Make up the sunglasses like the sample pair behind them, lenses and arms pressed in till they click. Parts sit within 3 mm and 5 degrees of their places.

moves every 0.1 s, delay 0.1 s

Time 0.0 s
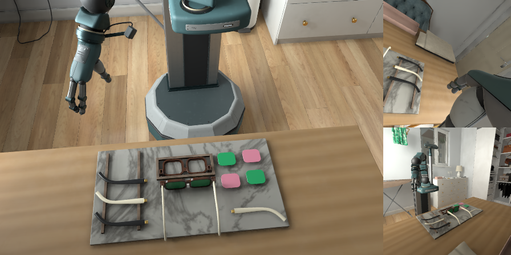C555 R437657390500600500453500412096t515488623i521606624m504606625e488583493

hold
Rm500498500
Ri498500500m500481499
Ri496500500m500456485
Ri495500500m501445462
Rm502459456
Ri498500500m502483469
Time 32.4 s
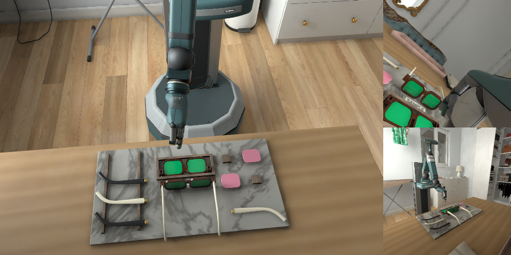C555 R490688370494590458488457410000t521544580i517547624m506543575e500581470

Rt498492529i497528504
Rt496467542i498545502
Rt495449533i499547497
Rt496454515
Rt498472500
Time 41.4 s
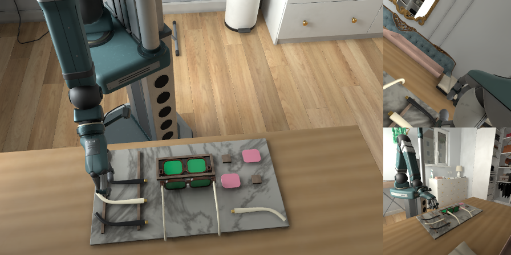C555 R449685337514592464506463407012t517528606i517567608m506543575e429569422

hold
hold
hold
R500502499505501500500 B500500500
R501505498510501500500
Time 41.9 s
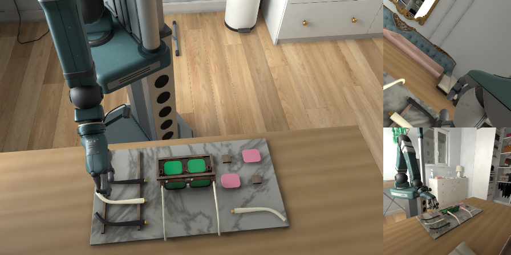C555 R448685337514592464506463407012t517528606i517567608m506543575e429569422

R502508498514502500500
R502509497516502500500
R502510497516502501500
R501512497515502501500
R501517498512502501500
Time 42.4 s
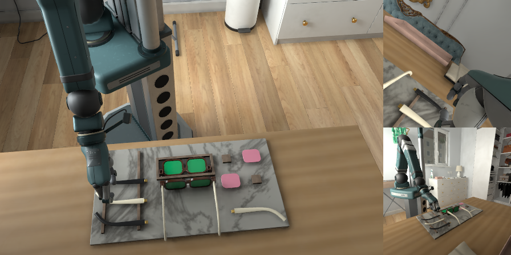C555 R449690337513599490503489401012t517528606i517567608m506543575e429570420

R501522499508501500500
R501521500504501500500
R500516500
R499508500
hold
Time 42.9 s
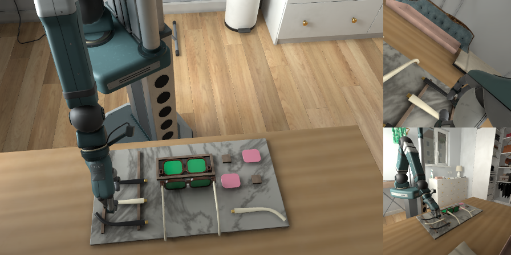C555 R450700337512599500501500400012t517528606i517567608m506543575e431575414

R500500500
hold
R500501500t500503500i500496500
R500505500t500502499i500498499m500500499
R500510500t500503500i500497500
R500514500t500501500i500499500
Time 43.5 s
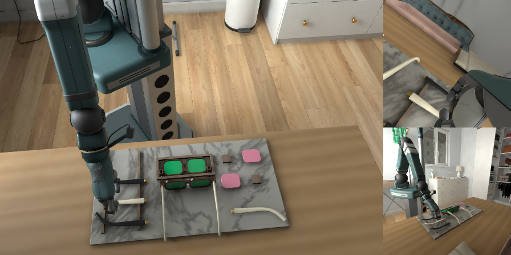C555 R450701337512599500501500400009t517530606i518565607m506543574e431576412

R500515500i500499501m500501500
R501513500500499500500i500498499
R501512501t500499500i500499500
R500509500t500501499i500498499
R499507500500500500500t500501500i500500501m500500501
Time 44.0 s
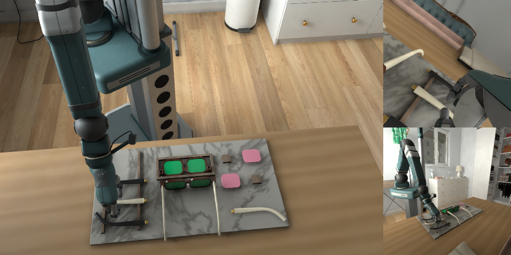C555 R450709337512599500502500400008t517530606i518563608m506544574e432580407

hold
Rt500500501
hold
Ri500499499
Rt501505500i501494500
Rt500505500
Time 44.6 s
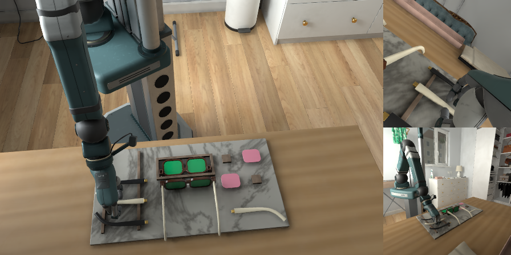C555 R450710337512599500502500400006t517532607i518562608m506543574e432581407

Rt500504500i500495500
Ri500494500
Rt500497500i500497500
Rt500498499i500498498m500500499
Rt501501498i501497497m500500497
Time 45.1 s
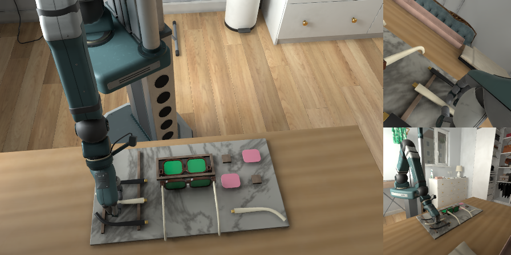C555 R450710337512599500502500400001t517534607i518556609m506543574e432581407

hold
Rt501504499i501496499m500500497
Rm500500497
Rt500504498m500500497
R500497499m500500497
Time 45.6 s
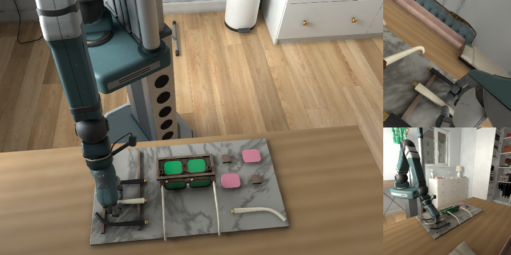C555 R450710337512599500502500400001t518534607i519556608m506544570e432581407

R499482495498499500500i500496498m500500497
R498467488494498501500
R495466475489496503500m500500497
R493472462484495504500
R490476456481494506500
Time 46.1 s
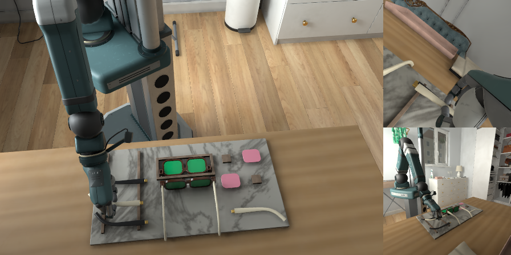C555 R448697326508599486507485401001t518534606i519556608m506544565e430577411

R487475456481494508500m500501499
R483472457483494511500
R479469457486494514500
R473465461490494517500
R470462466495494519500
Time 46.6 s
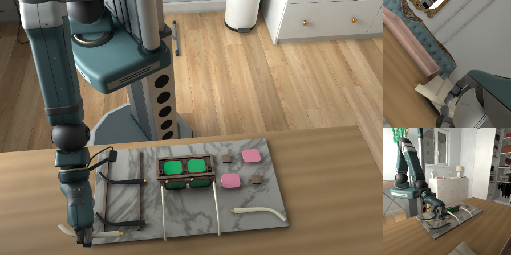C555 R437681302490591460525463410001t518534606i519556608m506545564e426578409

R469462474501494519500
R470465483506494518500
R473471492510494515500
R478476499512495511500
R483482502511497508500
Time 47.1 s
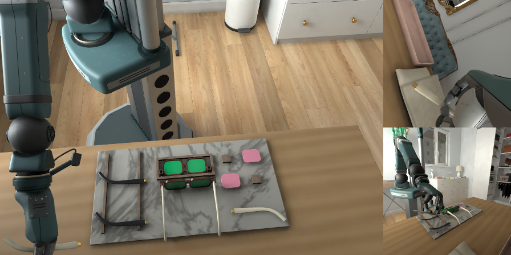C555 R423665295470589467542481411001t518534606i519556608m506545564e423576411

R488486502508497505500
R493493501505498503500
hold
hold
hold
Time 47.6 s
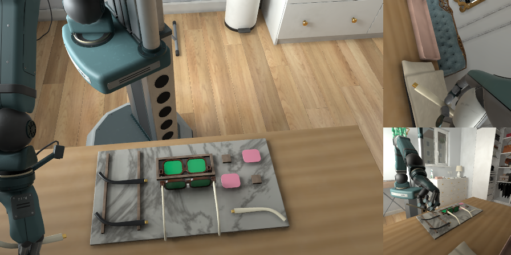C555 R419660296465590475546494412001t518534606i519556608m506545564e421575412

hold
B494500494
B484500484
B471501471
R500498501 B460501460
R499499501 B450502451
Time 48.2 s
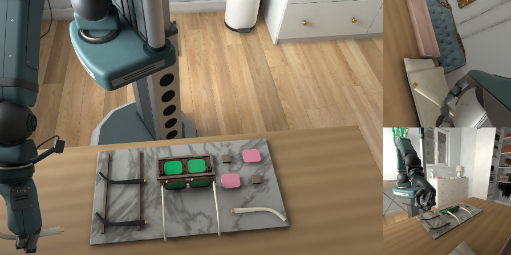C555 R416661301463590477541494409001t518534606i519556608m506545564e424575416

R500499501 B443503444
B438504438
R499500500 B434504436
R499500500500500500500t499503499i501495497 B432504435
B433504436
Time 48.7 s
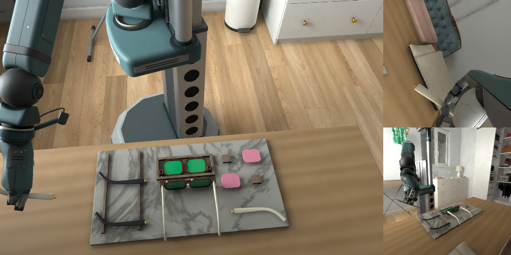C555 R407660324459590486521494402001t518534606i519556608m506545564e439575434

B437504438
B443504444
B450503453
R500500500 B459502463
B470501473
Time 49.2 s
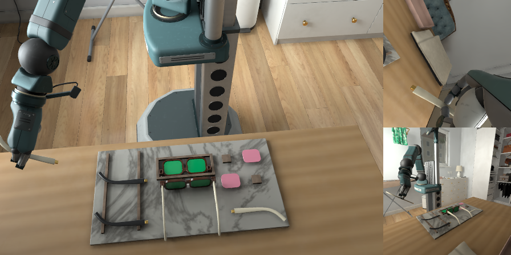C555 R404660348457590495498494400001t517534607i519555608m506545564e462575450

R499501500 B481501482
R500501499 B492501492
B495501498
B489501498
B480501496
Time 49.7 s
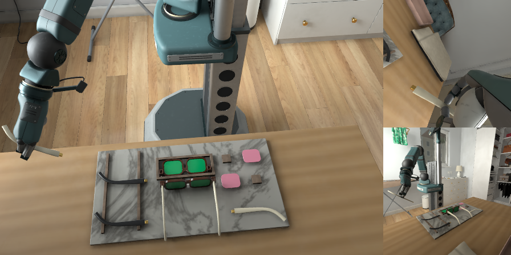C555 R405661352457590496495494400001t517534607i519555608m506545564e467575451

B472501496
B465501496
B458501495
B451501493
B445501492
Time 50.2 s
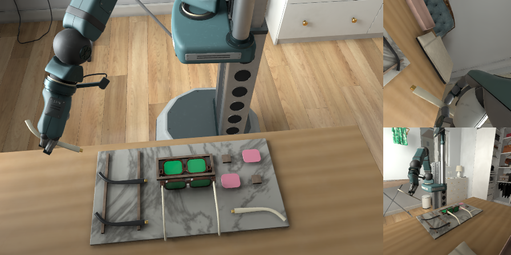C555 R421660356457590498492494401001t517534607i519555608m506545564e485575453

B440501491
B436501490
B433501489
B430501489
B428501488
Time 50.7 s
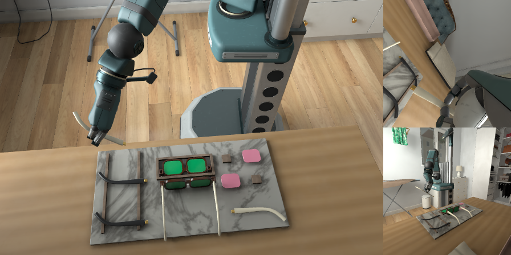C555 R448660361457590500487494401001t517534607i519555608m506545564e517575455

B427501488
B427500488
Rt501504498 B428500488
B430500487
B433500486
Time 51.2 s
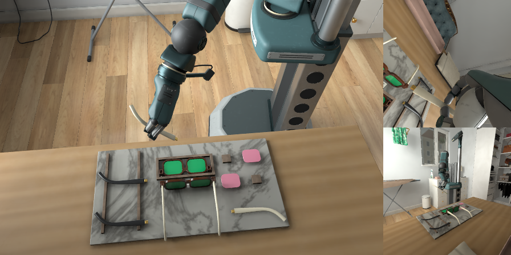C555 R478660364457590502483494402001t517534607i519555608m506545564e547575455

B436500487
B440500487
B446500489
B452500490
B458500491
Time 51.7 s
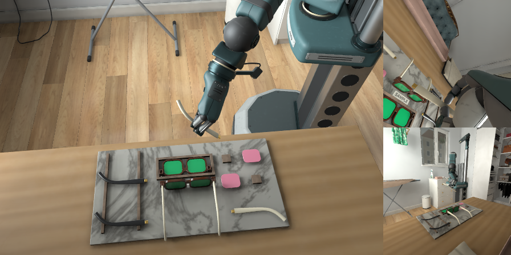C555 R504660366457590503479494402001t518534607i519555608m506545564e578575455

B465500492
B473500494
B481500495
B488500497
hold
